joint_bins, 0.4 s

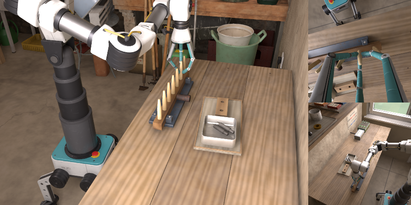R joints 68 15 -79 102 69 -99 44, 519 70 85, 0 1 -100, 78 63 1, 8, tips 0 -10 196, 9 6 197, -9 6 196. Torso joints 368. Base. Camera 675 -1100 735, -19 80 -57, 98 21 -4

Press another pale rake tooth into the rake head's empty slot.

126 127 126 123 125 131 125 118 128 129 126 129 127 129 127 127 128 128 128 128 128
